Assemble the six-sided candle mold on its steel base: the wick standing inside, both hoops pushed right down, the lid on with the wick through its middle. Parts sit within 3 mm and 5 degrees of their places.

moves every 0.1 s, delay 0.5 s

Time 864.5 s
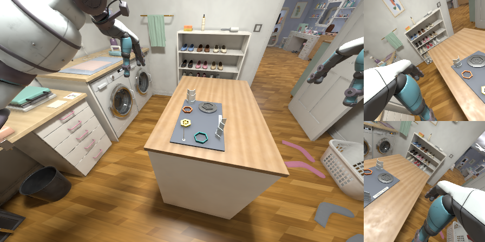C542 R611543334500600500516500599119t521486652i530630654m506630655e662557235 L447544387500600500484500401119t522514652i530370654m506370654e362550306

hold
Li499500500m500502500
Li497500500m500524498
Li495500500m500554482
Li493500499m502566454
Lm503548449
Lm502520464
Lm501505485
Lm500502492
Li500501500m500500494
L503500501t500497501i500504501m500500496
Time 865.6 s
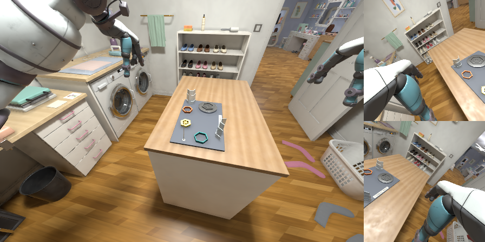C542 R611543334500600500516500599119t521486652i530630654m506630655e662557235 L447544387500600500484500401089t522514652i523373654m507435622e362550306

L507500504500499500500t500493501i500506500
L514500509500498500500t500490501i499506499
L523500514501497500500t499489501i499507499
L533500519501496500500t500490500i500508499
L540501522501495500500t500490500i500509500
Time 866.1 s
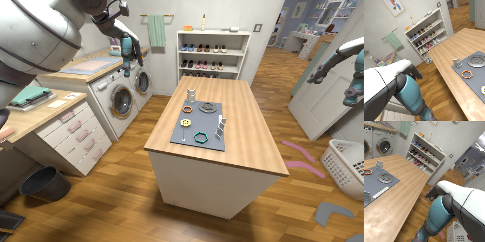C542 R611543334500600500516500599119t521486652i530630654m506630655e662557235 L447544387500600500484500401082t522514652i522378655m508446594e362550306

L544505524502495500500t500489500i500510500
L545510525502495500500t500489500i500510500e536500523
L544519526502494500500t500489500i500511500
L544527526502494500500t500490500i500511500
L545535525502495499500t500491500i501511500
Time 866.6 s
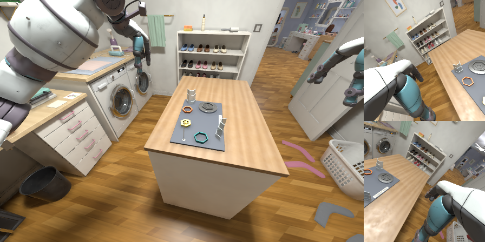C542 R611543334501600500516500599119t521486652i530630654m506630655e662557235 L459544394501600500490500401060t521499654i521390655m508446593e371550313

L545539525502495499500t500491500i501511500
L544542526503494500500t500490500i501511500e537514513
L544542526503494500500t500490500i500505500
L543540524502495500500t500490500i501505500
L540537522502495500500t500500499
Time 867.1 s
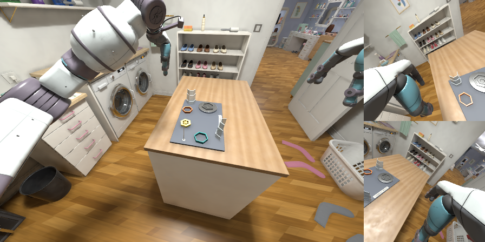C542 R611543334501600500516500599119t521486652i530630654m506630655e662557235 L482553407501600502500502400036t521482653i522406655m508446593e391551326

L532530518502496500500t501492498i502512498m500500498
L523522513502497500500t500499500i500501500m500500499
L513513508t500497500i499499500m500500501
L506506504t499498501m500500501
Lt500491498i501509498m500500499
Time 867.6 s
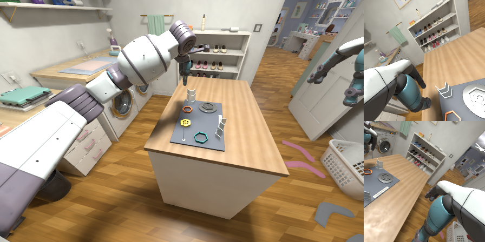C542 R611543334501600500516500599119t521486652i530630654m506630655e662557235 L505574420500600504509504401016t521468654i523418655m508446593e412558333

Lt500499500i500499500m500500499
Lt500501501m500500501
L500501500t500503501m500500501
hold
hold
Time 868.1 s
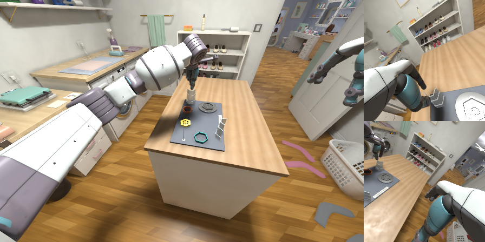C542 R611543334500600500516500599119t521486652i530630654m506630655e662557235 L513582426500600506513506401010t521464653i523421655m508446593e424562335

L499506500500500499500e496501499
L499513499
L499519499
L500519500
L500516501
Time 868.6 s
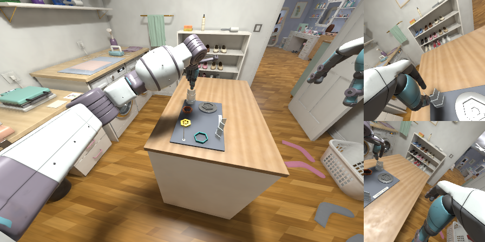C542 R611543334500600500516500599119t521486652i530630654m506630655e662557235 L513582426500600506513506401010t521463653i523421655m508446593e424562334

L500511500t500498500i500501500
L500505500t500495500i500504500
hold
Lt500496500i501504500
Lt500496500i501504500
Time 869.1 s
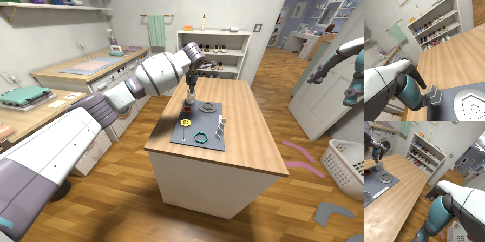C542 R611543334500600500516500599119t521486652i530630654m506630655e662557235 L513590425501600506513506401010t521463653i523421655m508446593e423565334

Lt500496500
Lt500496500i500504500
Lt500496500i500504500
Lt499496500i500504500
Lt499496500i500504500
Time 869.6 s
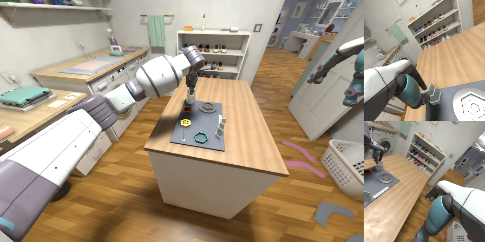C542 R611543334500600500516500599119t521486652i530630654m506630655e662557235 L513592426501600506513506401002t522458653i524425655m508446593e422567333

Lt500496500i501504500
Lt500498499i500502499
Lt501493497i501506497m500500498
L500501500t502488495i502511495m500501496
L500499500t501487495i502513495
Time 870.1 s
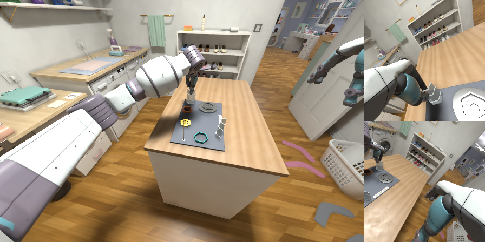C542 R611543334500600500516500599119t521486652i530630654m506630655e662557235 L513592425501600506513506401000t521453653i524431655m508446593e422567333

L500493500m500500496
L501486499500502500500i502512496m500500496
L503479498500507500500m500500496
L506476497500514500500m500500496e492487501
L509482495500523500500e488490500
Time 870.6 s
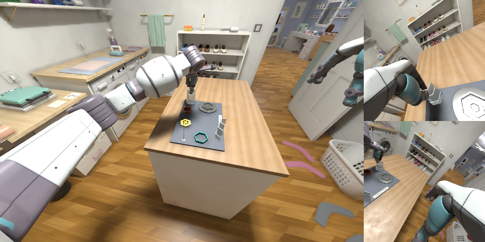C542 R611543334500600500516500599119t521486652i530630654m506630655e662557235 L513592425501600506513506401000t522450652i525432654m508446590e422567333

L512491494500529500500t502488496m500500496e487497498
L513498494500532500500e489503497
L513499494500534499500m500500497e490503497
L514500494500534499500m500499498
L514500494500534499500
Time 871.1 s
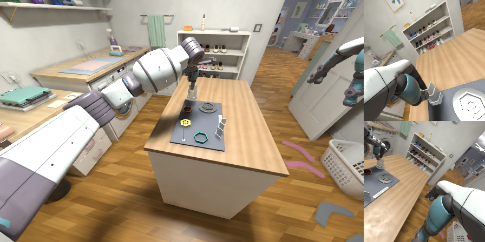C542 R611543334500600500516500599119t521486652i530630654m506630655e662557235 L515583425502600506499506400000t521450652i525432654m509446584e421563334

L514500493499534499500m500498498
L514501493499534499500
L515501494500534499500
L515501494500534500500
L515500494499534500500
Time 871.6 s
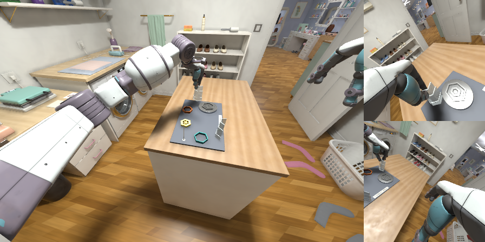C542 R611543334500600500516500599119t521486652i530630654m506630655e662557235 L522582421504600505444506418000t521450652i525433654m509445580e417563333

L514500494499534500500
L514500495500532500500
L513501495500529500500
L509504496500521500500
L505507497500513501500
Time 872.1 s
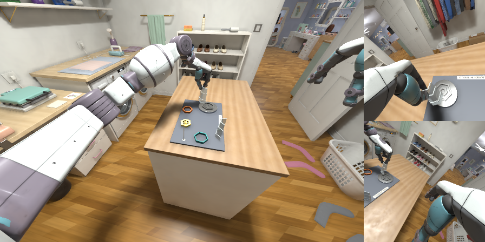C542 R611543334501600500516500599119t521486652i530630654m506630655e662557235 L530582418506600502406506466000t521450652i525433654m509444578e425563334

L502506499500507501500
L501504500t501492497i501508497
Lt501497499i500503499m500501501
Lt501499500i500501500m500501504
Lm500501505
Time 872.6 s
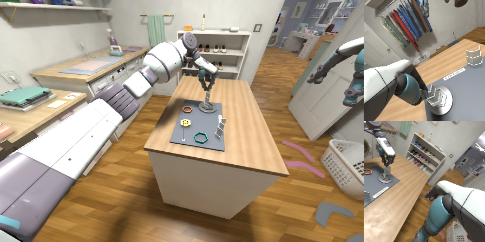C542 R611543334500600500516500599119t521486652i530630654m506630655e662557235 L536583415507600498401507514000t521448652i525435654m509444578e443559337

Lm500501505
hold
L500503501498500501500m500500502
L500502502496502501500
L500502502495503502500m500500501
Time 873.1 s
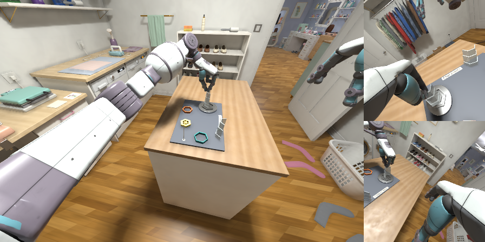C542 R611543334500600500516500599119t521486652i530630654m506630655e662557235 L536584415506600498402507518000t521447652i525435654m509445581e446558337

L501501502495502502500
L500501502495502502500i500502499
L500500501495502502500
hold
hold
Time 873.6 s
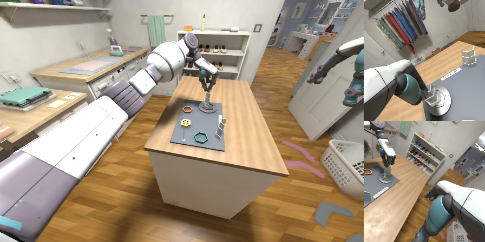C542 R611543334500600500516500599119t521486652i530630654m506630655e662557235 L536584415506600494402507520000t521448652i525435654m509445585e449556337

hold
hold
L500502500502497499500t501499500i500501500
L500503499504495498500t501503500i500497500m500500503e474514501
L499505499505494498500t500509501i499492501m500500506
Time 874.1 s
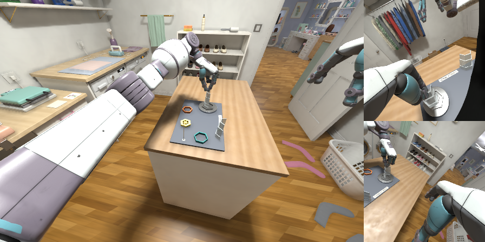C542 R611543334500600500516500599119t521486652i530630654m506630655e662557235 L536584415503599487403506523000t521448652i525435654m509446586e458550337

L499505499506493497500t500510501i499490501m500500507
L500507499505493497500t500508501i499492501
L500506499505493497500i499497501
L501506498506493498500
L501506498506493498500
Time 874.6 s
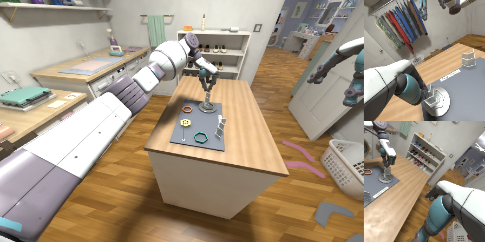C542 R611543334500600500516500599119t521486652i530630654m506630655e662557235 L536584415505599491402506519000t522449652i525434654m509446587e453553337

L500505498506494498500
L500504499505494498500
L501502499503496498500
hold
hold
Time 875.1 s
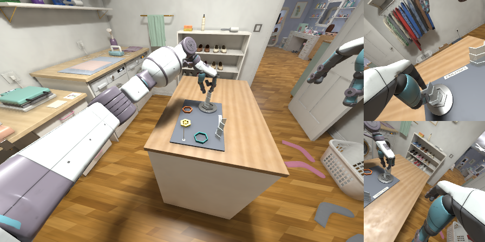C542 R611543334500600500516500599119t521486652i530630654m506630655e662557235 L537587415508600502401508506003t521459653i524425655m509446593e439562336

Lt500498500i501504499
Lt500495500i501507499
Lt500495500i501506500
Lt500495500i500504500
Lt500496500i501505500
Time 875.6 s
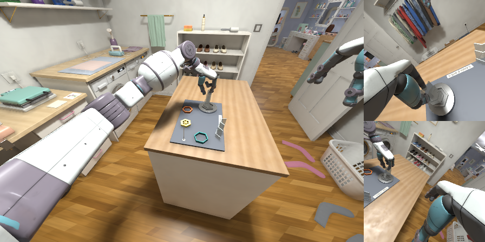C542 R611543334500600500516500599119t521486652i530630654m506630655e662557235 L537588415511599509401511500003t521459653i524425655m509446593e433567335

Lt500496500
Lt500498499i500503499
Lt501493497i501507497m500500497
Lt501488495i502512495m500501496
Lt501487495i502513495
L500499500t501487496m500500496
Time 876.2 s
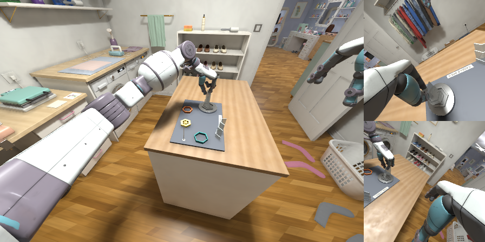C542 R611543334500600500516500599119t521486652i530630654m506630655e662557235 L537588415511599509401511500000t522453653i525432655m509446593e433567335

L500498500m500500496
L500497500m500500496
L500496500m500500496
L500495500500501500500
L499495501498505501500m500500496
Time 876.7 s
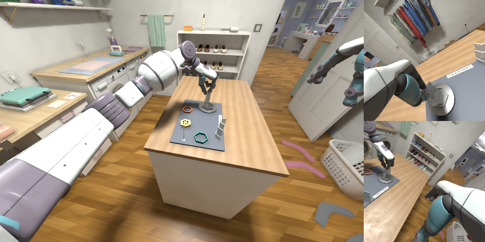C542 R611543334500600500516500599119t521486652i530630654m506630655e662557235 L537589415511599509401511500000t522452652i525434655m509446590e433567335

L499496501495509503500
L500497502493511504500t502488496m500499497
L501497501494511504500
L500497501496508503500
Lm500499499
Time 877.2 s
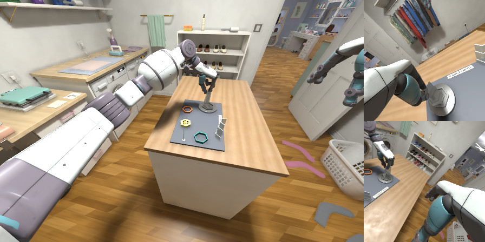C542 R611543334500600500516500599119t521486652i530630654m506630655e662557235 L537587415511599509401511500000t521451653i525434655m509446583e433566335

hold
hold
hold
hold
hold
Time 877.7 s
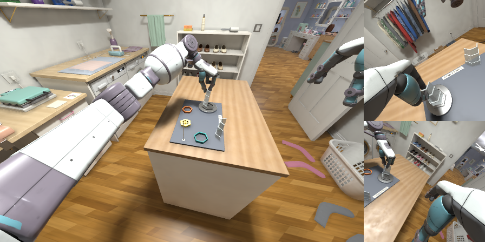C542 R611543334500600500516500599119t521486652i530630654m506630655e662557235 L536585415506600498402507517000t522452653i525434655m509445580e445558337

L499502500500501498500
L498503500500501496500
L497504500500501495500
L497504500500502495500
L498504499
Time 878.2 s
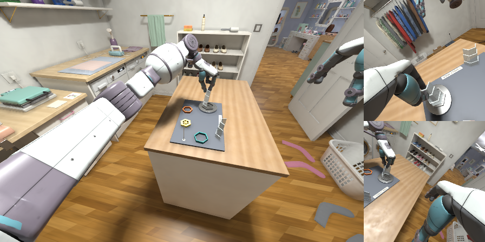C542 R611543334500600500516500599119t521486652i530630654m506630655e662557235 L536585415506600498402506517000t522452653i525434655m509444579e446558337

L500505499
L501504500
L501504500
L500504500
L500504500
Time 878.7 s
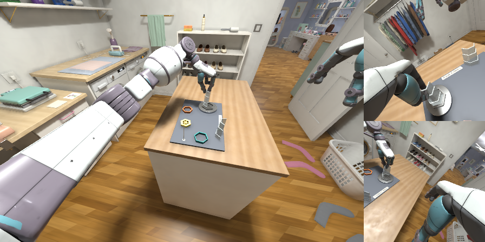C542 R611543334500600500516500599119t521486652i530630654m506630655e662557235 L536587415512599498403512519000t522452653i525434655m509444579e444561336

L500504500
L500503500
L500502500
hold
hold
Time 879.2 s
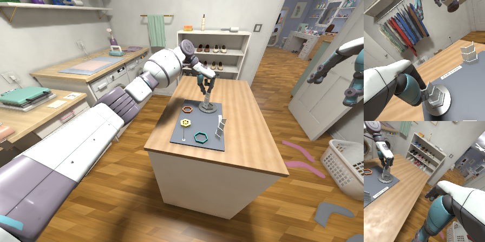C542 R611543334500600500516500599119t521486652i530630654m506630655e662557235 L536589414513599497403513520000t522452653i525434655m509444579e443563336

Lt501494498i501506498
Lt500501500i500501500
Li500499500
hold
Lt500501500i500499500
hold
Lt500505500i499495500m500500501
Lt500505500i499493499m500499504
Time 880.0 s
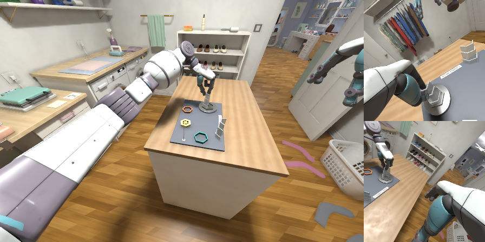C542 R611543334500600500516500599119t521486652i530630654m506630655e662557235 L536590414513599497403513520000t521453653i525433655m509444579e443563336

Li499494500m500501508
Lt500501500m500501505
L500497500m500501507
L500492500m500501506e498493501
L500484499i500501500m500501505
L500475497m500500503
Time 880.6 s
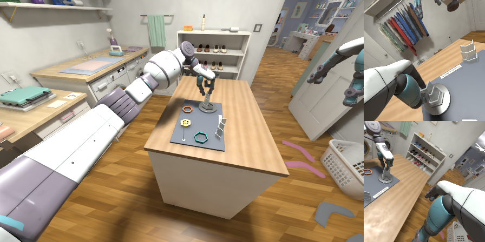C542 R611543334500600500516500599119t521486652i530630654m506630655e662557235 L536591414513599497403513520002t521458653i524427654m509444582e443563336

L502475488t500504501i499497500
L504482477t500505501i499495500
L505491463500501501500t500505500
L505497451499502502500i500498500e472516495
L507500443499502502500e472517494
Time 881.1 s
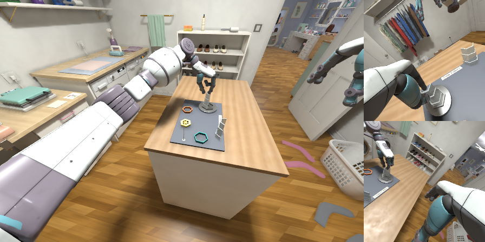C542 R611543334500600500516500599119t521486652i530630654m506630655e662557235 L536586414513599497403513520002t521458653i524425655m509446591e443561336

L508500440499502502500e475517493
L508500439499502502500e479516493
L508501439499502502500e482513494
L508503441e487512495
L507504445498502501500e490512495
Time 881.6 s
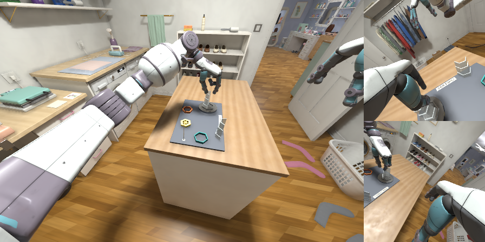C542 R611543334500600500516500599119t521486652i530630654m506630655e662557234 L538579397510599498403511521010t521463653i523421655m509446592e434564335

L506508455498502501500e494510496
L504511469
L503511482499501501500
L501507492
L501502498
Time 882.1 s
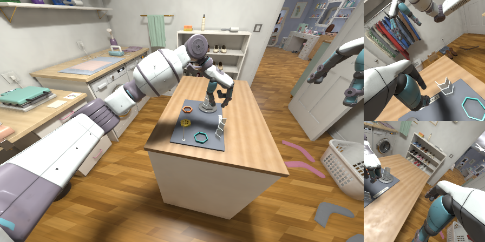C542 R611543334500600500516500599119t521486652i530630654m506630655e662557235 L542579366507600498403507523010t521464653i523421655m509446592e423571332

hold
hold
hold
L501505500
L501511500500500499500
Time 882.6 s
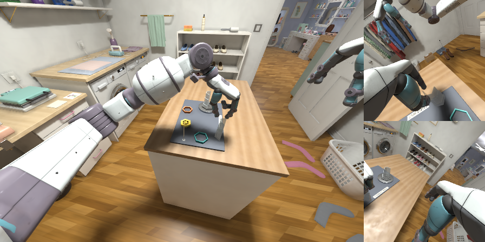C542 R611543334500600500516500599119t521486652i530630654m506630655e662557235 L544583354505600497403506525010t521464653i523421655m509446592e421575330

L500516500
L500517500
L500514499
L500509500t500498500i500502500
L500504500t500495500i500506500
L500502500
Lt501496500i501506500
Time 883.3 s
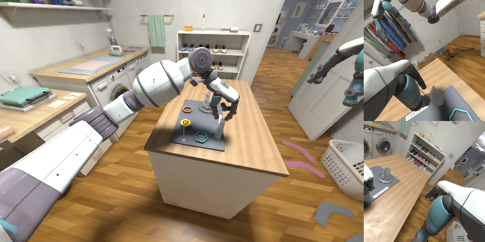C542 R611543334500600500516500599119t521486652i530630654m506630655e662557235 L544587354506600497403507525010t521464653i523421655m509446592e420578330

Lt500496500i501506500
Lt500496500i501506500
Lt500496500i501506500
Lt500496500i500505500
L500499500t500496500
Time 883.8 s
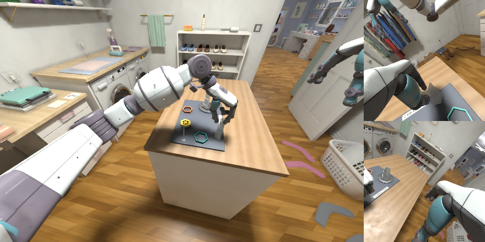C542 R611543334500600500516500599119t521486652i530630654m506630655e662557235 L544592354506600497403507525004t521460653i524425655m509446592e420580329

L500494500t500500499
L500488501500498500500t501495498i501506498m500500499
L501480504500493500500t501489496i502511496m500501496
L502475507500487500500t501484495i502513495
L504480511500480500500t502484495i502510496m500500496
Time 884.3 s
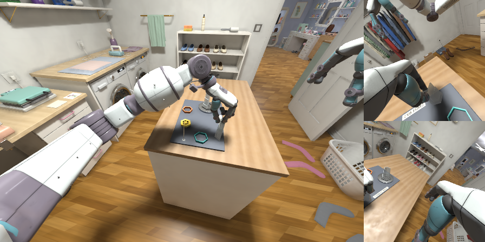C542 R611543334500600500516500599119t521486652i530630654m506630655e662557235 L544592354506600497403507525000t521455653i525433656m509446592e420580328

L505491515500473500500t502485495m500500496
L505498517500469500500m500500496e491494500
L505499519500468500500m500500496e494493501
L505499519501468499500e498495501
L505500518501467500500m500500496e504496502
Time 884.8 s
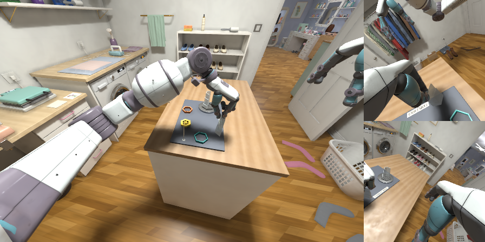C542 R611543334500600500516500599119t521486652i530630654m506630655e662557235 L544584355506600497401507516000t521456653i526438654m509446589e420577330

L505500518501467500500e509496503
L505500518501467500500e514496504
L505500519501467500500m500499498e518496505
L505500519501467500500e523494506
L504501519501467500500
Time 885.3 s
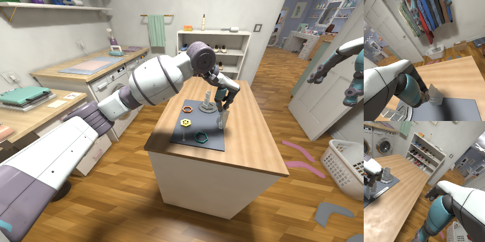C542 R611543334500600500516500599119t521486652i530630654m506630655e662557235 L547582364506600500407506463000t521456653i526439654m509446583e418573331

L504500519501467500500
L503500519500467501500
L503500519500468501500e535491505
L503500519501468501500e535486505
L503500519501467501500e533474506
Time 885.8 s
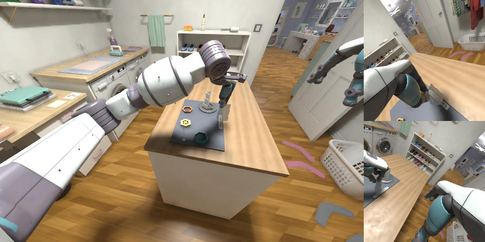C542 R611543334500600500516500599119t521486652i530630654m506630655e662557235 L549581374506600503444506417000t521456653i526439654m509445579e425571333

L502500519500467501500t503484495i501508497m500499499e530460507
L501500520500467502500e529453506
L500500520500467502500e533451504
L500500520500467501500e536454501
L500499520500468500500e535460497
